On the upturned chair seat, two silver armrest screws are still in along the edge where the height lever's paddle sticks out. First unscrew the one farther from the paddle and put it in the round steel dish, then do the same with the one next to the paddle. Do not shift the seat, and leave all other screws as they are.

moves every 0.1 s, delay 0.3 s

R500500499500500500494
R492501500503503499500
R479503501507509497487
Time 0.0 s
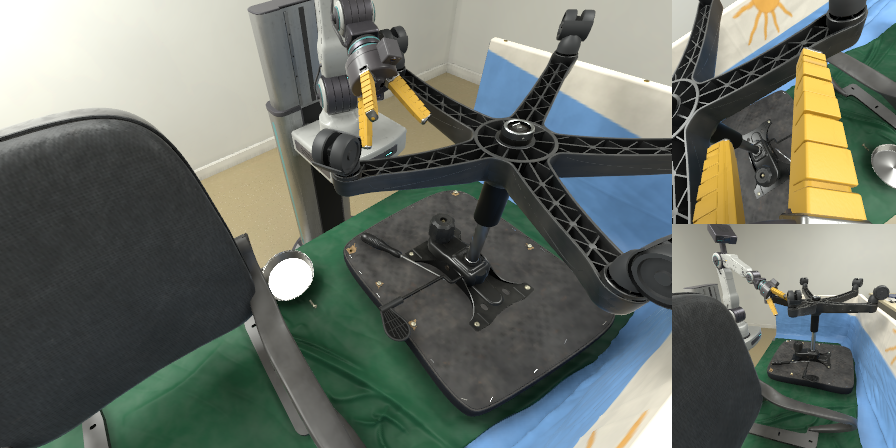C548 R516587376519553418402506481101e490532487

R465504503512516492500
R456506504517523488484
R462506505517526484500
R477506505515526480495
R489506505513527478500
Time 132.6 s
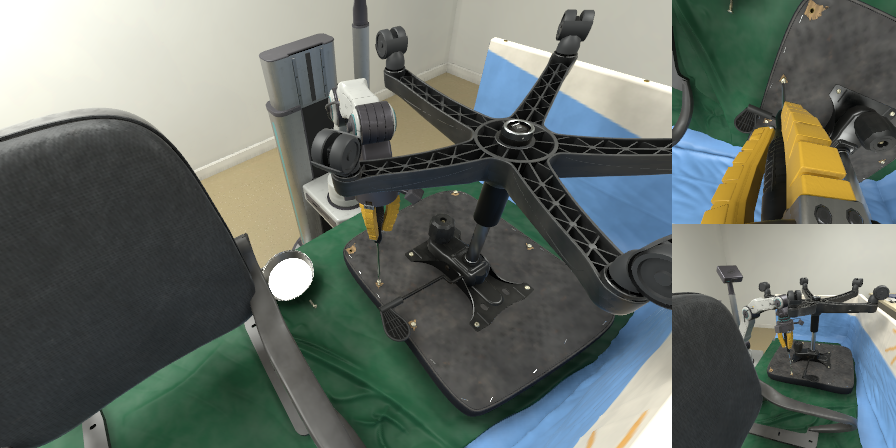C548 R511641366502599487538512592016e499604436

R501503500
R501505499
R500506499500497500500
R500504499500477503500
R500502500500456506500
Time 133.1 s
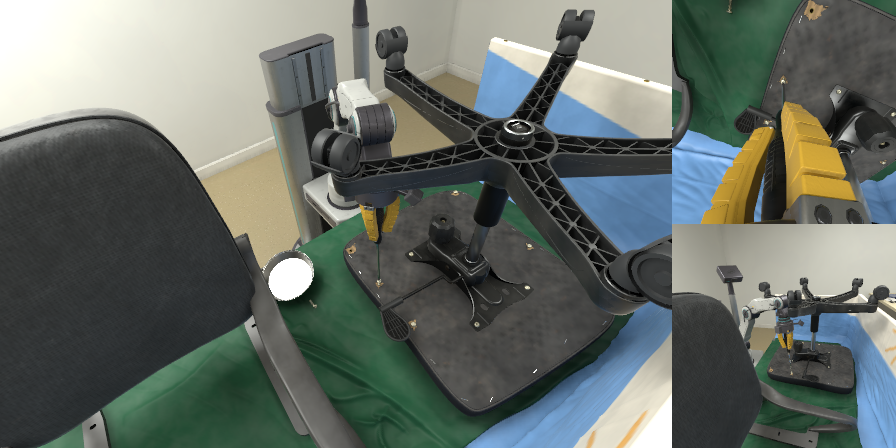C548 R511642366502599487538511592016e499604436

R500502500500447507500
R500502500500445507500
R500502500500444507500
R500503500500443507500
R500503500500443507500
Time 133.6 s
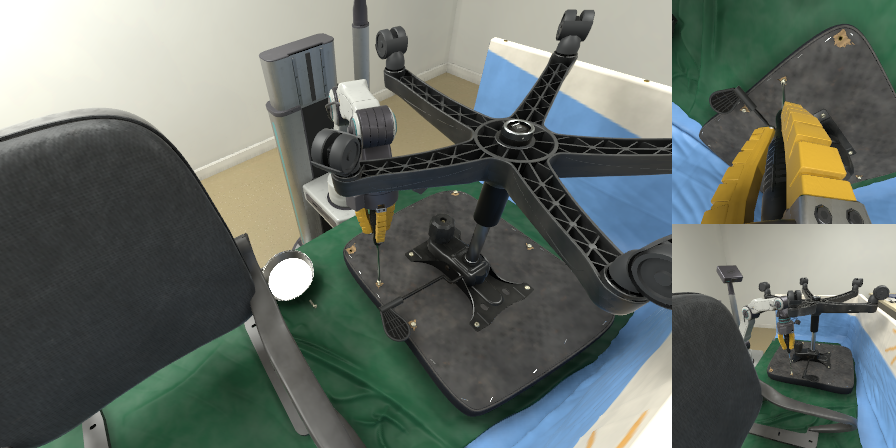C548 R511643366502599487476513596016e499604436

R500503500500444507500
R500503500500444507500
R500503500501443507500
R500503500501443507500
R499503501500444507500
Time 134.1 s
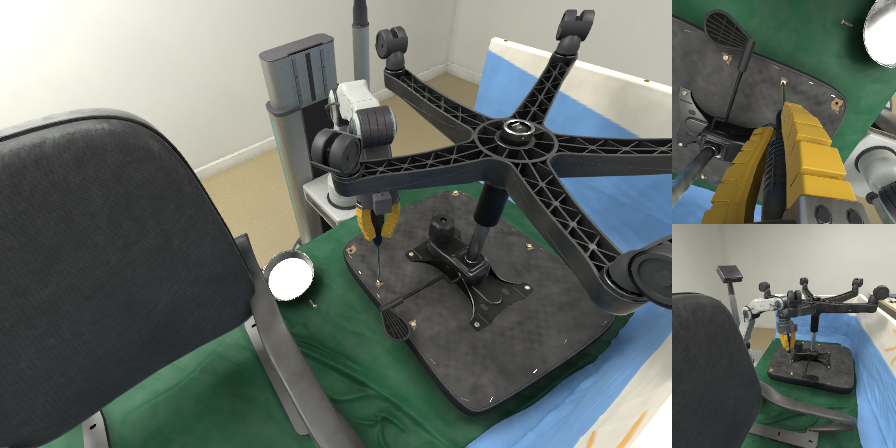C548 R511643366502599487404506528016e499604436

R499503501500444507500
R499503501501444507500
R500503500501444507500
R499503501500443507500
R499503501500443507500
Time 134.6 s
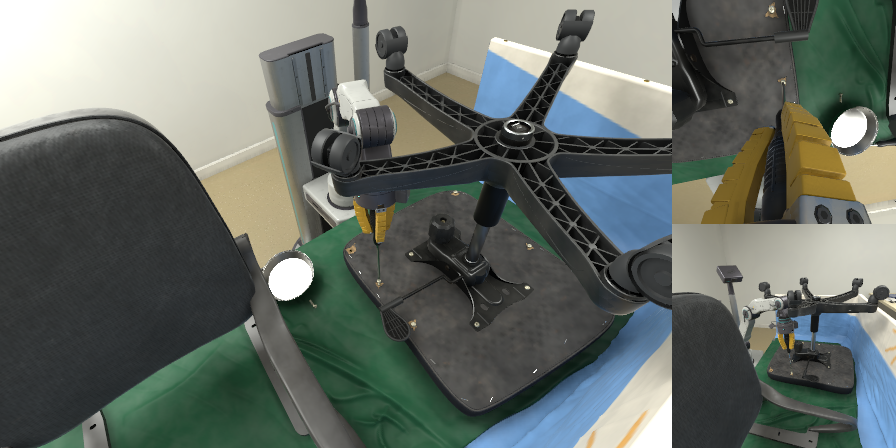C548 R511643366502599487428493431016e499604436

R499503500500444507500
R500503500500444507500
R500503500499444507500
R500503500499444507500
R500503500499443507500
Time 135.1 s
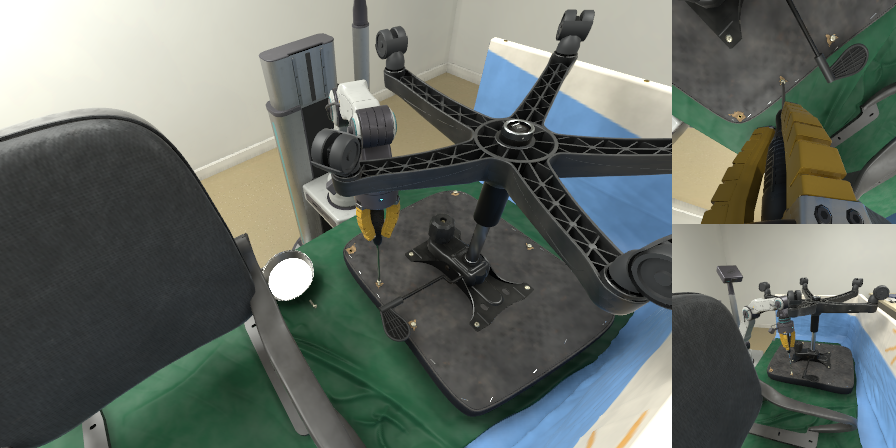C548 R511643366502599487523487404016e499605436

R500503500499443507500
R500504500499448507500
R500504499500467504500
R500504499501487502500
hold
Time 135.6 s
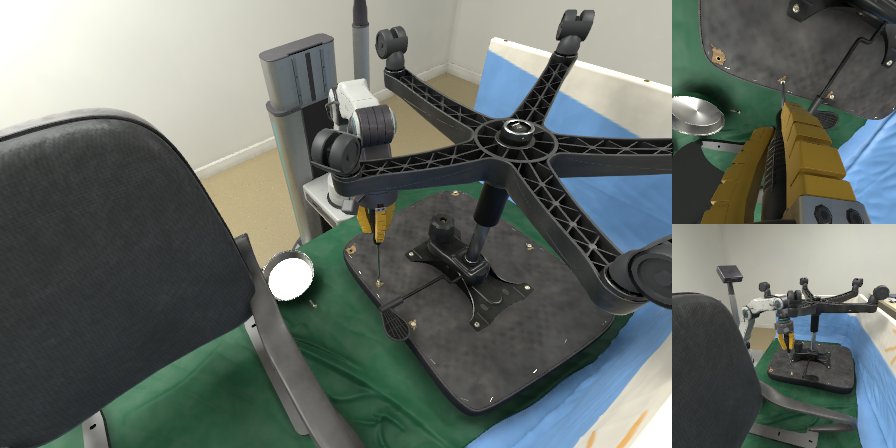C548 R511643366502599486596494471016e499604436

hold
R500499500501505499500
R500495500501513498500
R499494500501530496500
R499497501502545494500
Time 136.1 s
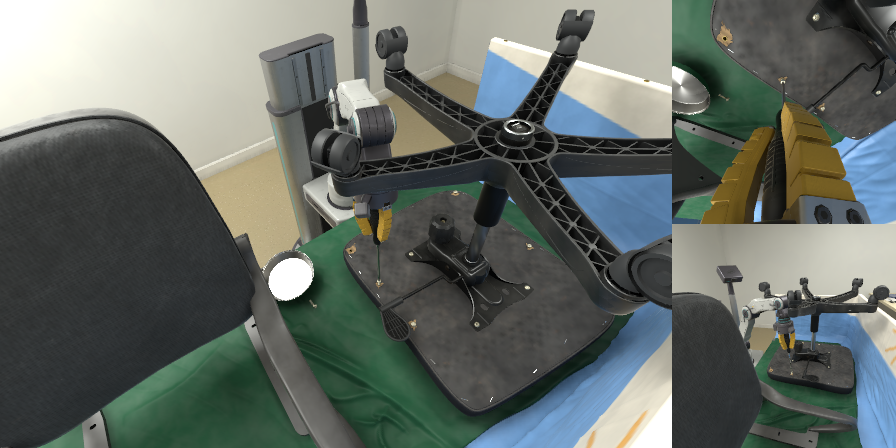C548 R511643366502599487599496489016e499604436

R500499500502552494500
R500500500502553494500
R500500500502554494500
R500500500502554494500
R500500500502554494500
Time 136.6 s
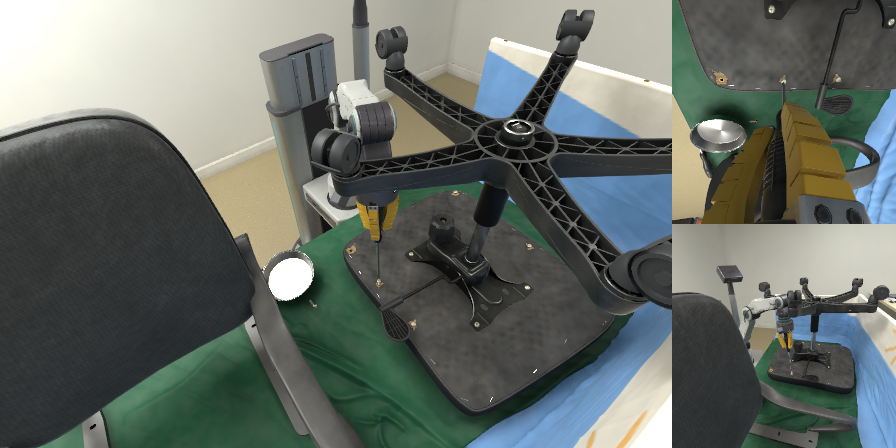C548 R511641366502599488567490427016e499605435

R500500500502554494500
R500500500501554494500
R500500500501554494500
R500499500501554494500
R500499499502554494500
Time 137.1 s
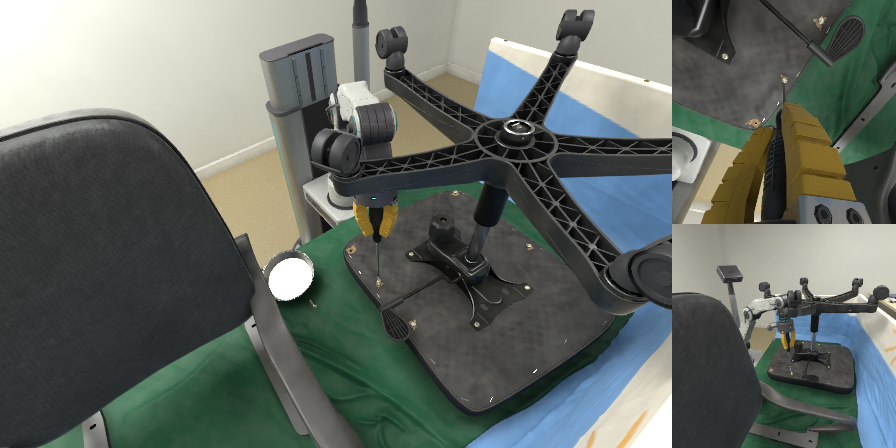C548 R510641367502599489472490404016e500605434

R501500499502554494500
R501501500501554494500
R500500501501554494500
R500499500501554494500
R500500499500554494500
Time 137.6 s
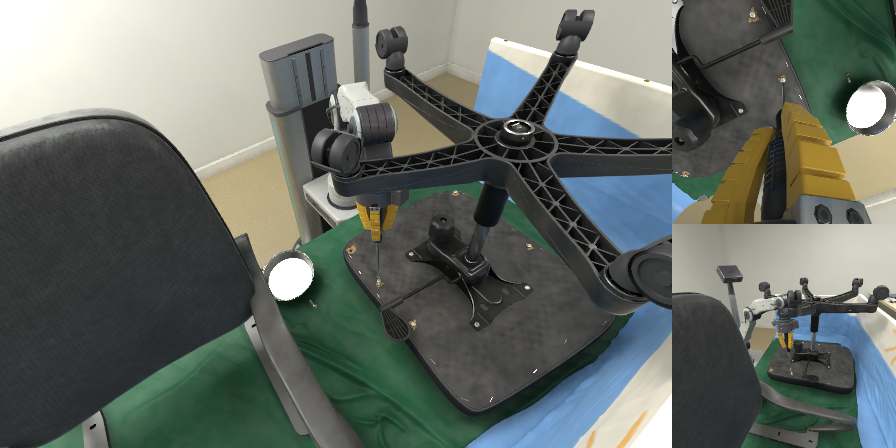C548 R511641366502599489407498464016e500606433

R500500500500554494500
R500499500500554493500
R500499500501554493500
R500500500501554493500
R500500500501554493500
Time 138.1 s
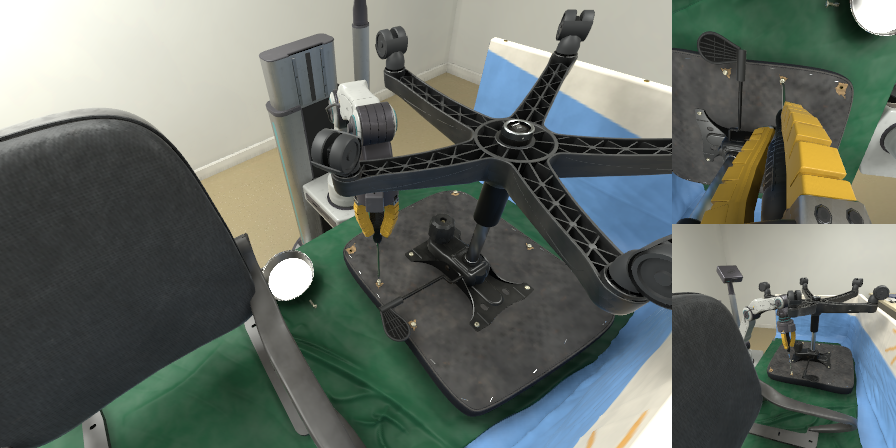C548 R511641366502599488427510568016e500605435

R499500500501554493500
R499499500501550493500
R500499500501532496500
hold
R500501499500502500500
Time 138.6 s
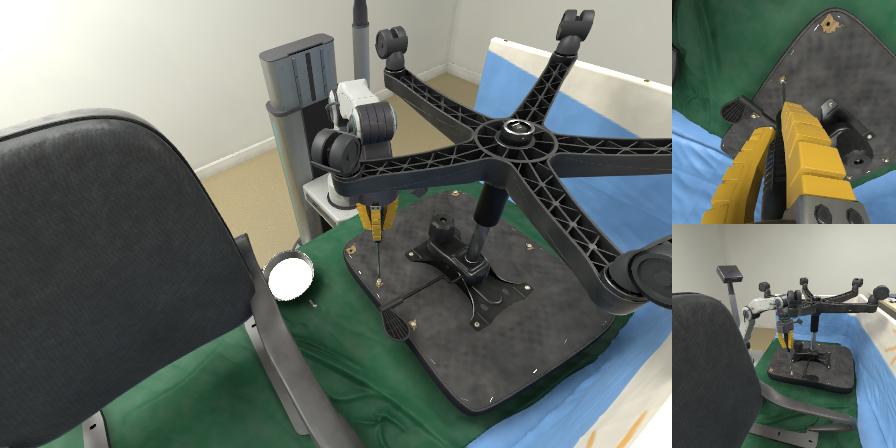C548 R511641366502599487520512597016e499605435

hold
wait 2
R499501499
R500504499
R500506499500496500500
R500504500499477503500
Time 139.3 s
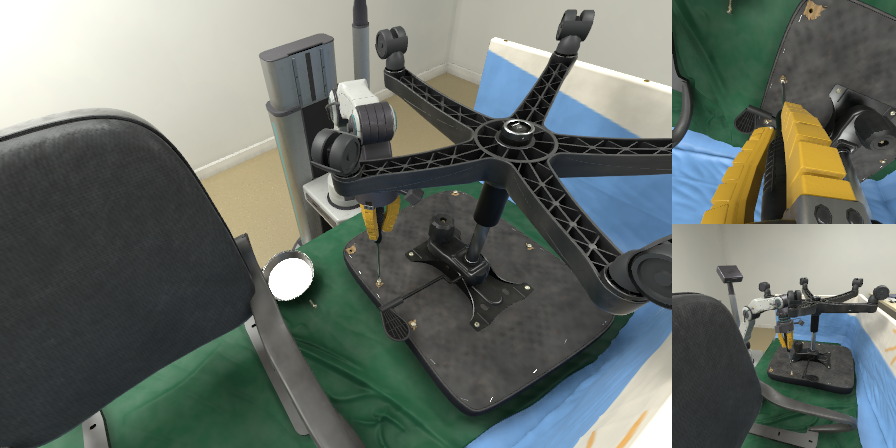C548 R511641366502599487538511592016e499605435

R500501499499457506500
R500501499499447507500
R500501499499445507500
R500502500499445507500
R500502500500444507500
